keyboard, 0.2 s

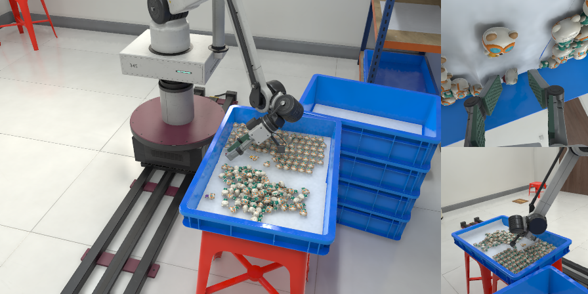R 40 835 1110, -74 67 -8, -9 -21 -97, 39. Base. Camera 1324, 0 59 81, 100 -1 0

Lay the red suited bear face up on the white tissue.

-
